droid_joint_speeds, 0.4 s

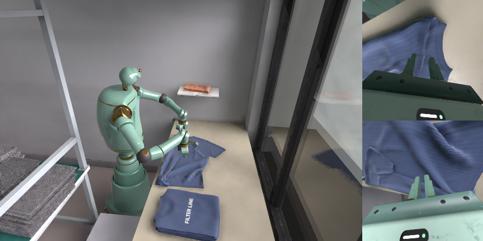R joints 48 52 -45 103 106 -104 -109, 472 -263 935, 8 26 -96, 2 -96 -26, 11. L joints 70 30 -86 88 98 -97 42, 482 144 853, -1 0 -100, 72 69 0, 33. Torso joints 362. Base. Camera 355 -1504 1877, 6 88 -47, 100 -7 1

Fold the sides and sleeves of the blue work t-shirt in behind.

[0.00, 0.00, 0.00, 0.00, 0.00, 0.00, 0.00, 0.90, -0.10, -0.01, -0.01, -0.05, -0.14, 0.12, 0.06, 0.70, 0.000, 0.000, 0.000, 0.000]
